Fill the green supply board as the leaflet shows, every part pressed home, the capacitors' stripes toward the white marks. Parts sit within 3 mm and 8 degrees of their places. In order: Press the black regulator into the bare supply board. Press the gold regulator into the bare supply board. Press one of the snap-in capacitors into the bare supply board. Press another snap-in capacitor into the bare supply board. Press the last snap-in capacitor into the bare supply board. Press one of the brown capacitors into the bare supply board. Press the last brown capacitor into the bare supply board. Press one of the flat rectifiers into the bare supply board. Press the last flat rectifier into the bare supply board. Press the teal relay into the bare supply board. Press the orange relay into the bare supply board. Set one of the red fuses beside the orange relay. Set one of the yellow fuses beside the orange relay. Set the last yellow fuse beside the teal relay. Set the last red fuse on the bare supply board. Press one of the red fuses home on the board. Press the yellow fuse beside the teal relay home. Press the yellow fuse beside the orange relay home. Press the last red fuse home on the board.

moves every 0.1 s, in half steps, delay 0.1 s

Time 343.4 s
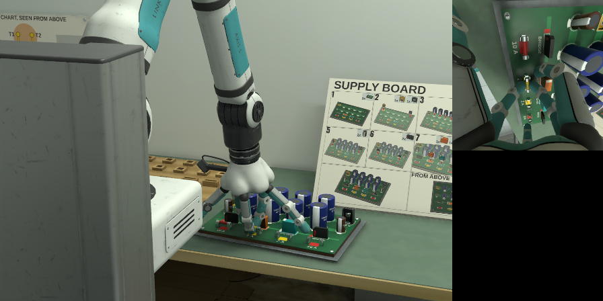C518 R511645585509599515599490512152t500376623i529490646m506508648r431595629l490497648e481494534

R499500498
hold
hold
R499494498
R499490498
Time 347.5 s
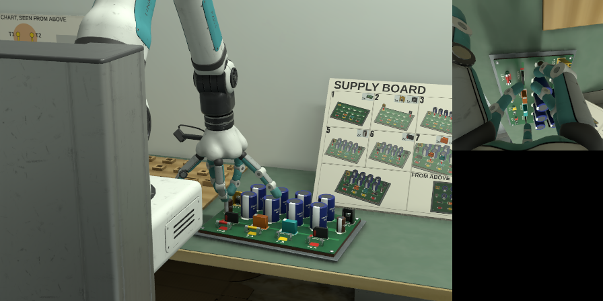C518 R496635606506599509598492516152t500380627i529490646m508511647r431595629l485495646e472494539

R425498604494494505500
R425500604494494505500
R428504600494494505500
R433510593496494505500
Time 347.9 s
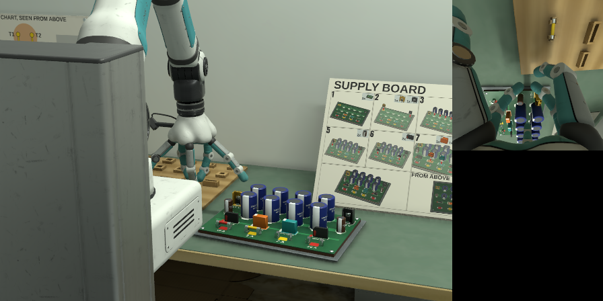C518 R479635630503600503597496522152t500380627i529490646m508511647r431595629l485495646e466504552

R448524574497494504500
R463536551499496503500
R482532525
R497518506
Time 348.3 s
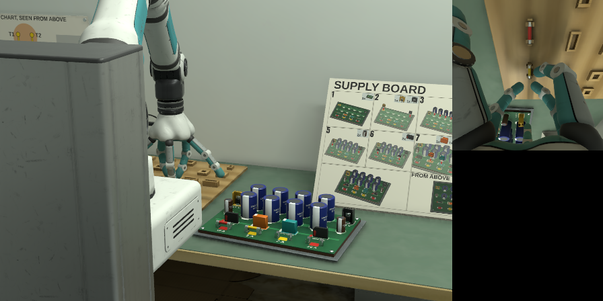C518 R466641647501600499597500526152t500380627i529490646m509511647r431595629l485495646e461519565

R502506499
R503500496500500500500
hold
R501498497
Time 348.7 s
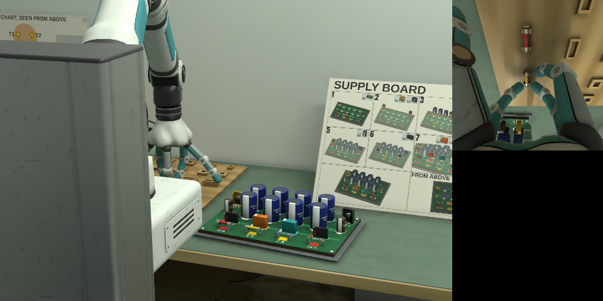C518 R466643648501600500597499526152t500380627i529490646m508511647r431595629l485495646e461519566

Rt500498498
R498504496501498502500
R497512495
R499518494t500498498
R501516497
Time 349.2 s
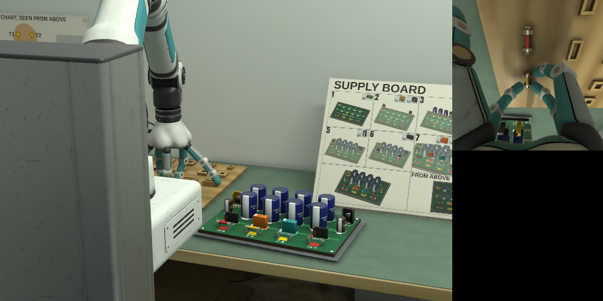C518 R466644647500600500596500527152t500380627i529490646m508511647r431595629l485495646e461520566

R501510497
R501504497t500498498
R501502497
hold
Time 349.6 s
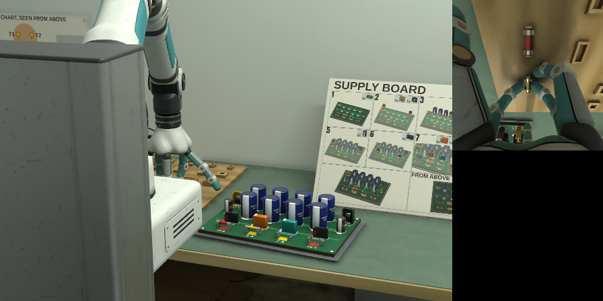C518 R466647647500600500596500527152t500379626i529490646m508511647r431595629l485495646e461521567

Rt500498498
hold
Rt500498498m498498500l503501500
Rt500498498
hold
Rt500498498m498498500l503501500
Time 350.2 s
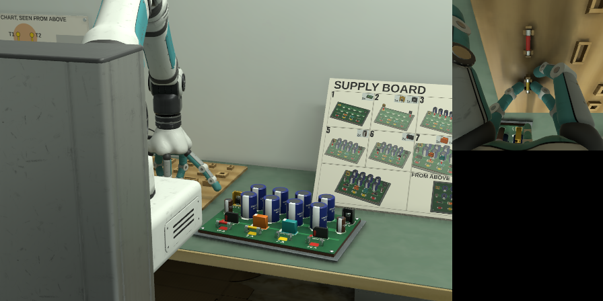C518 R466648647500600500596500527152t500378626i529490646m508510647r431595629l487496647e461522567

Rt500498498m498498500l503501500
Rt500498498m498498500
Rt500498498m498498500l503501500
Rt500498498
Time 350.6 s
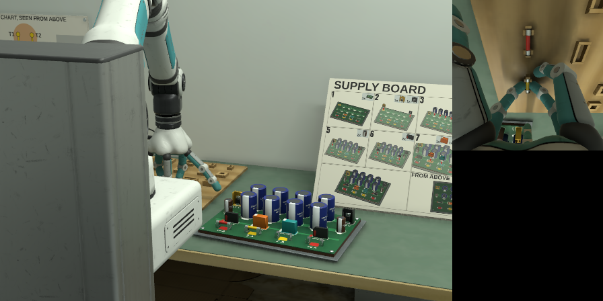C518 R466648647500600500596500527152t500377624i529490646m506508647r431595629l489497647e461521567

Rt500498498m498497499l503500500
Rt500498498m497496498
Rm496495497l503500499
Rl505501498
Rt500501501m496496497l505502497
Rl506503497
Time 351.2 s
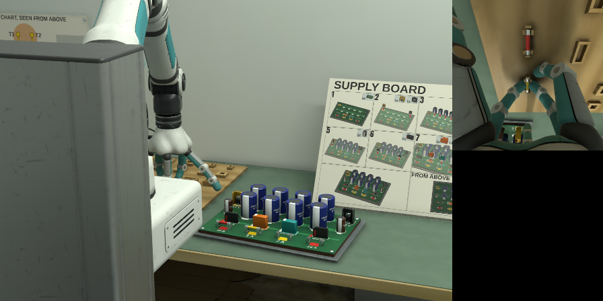C518 R466648647500600500596500527153t500374621i529490646m506507648r431595629l491496648e461521567

R499496498
R499492498
R501486497
R501482497
R503478496
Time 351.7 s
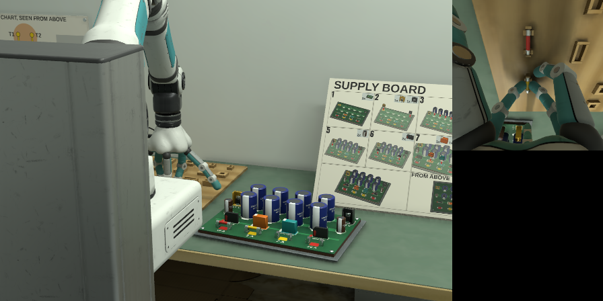C518 R466646647500600500596500527152t500375622i529490646m506508648r431595629l491497648e461521567

R508472489
R526454471502500499500
R542438451504502498500
R562444428505502497500
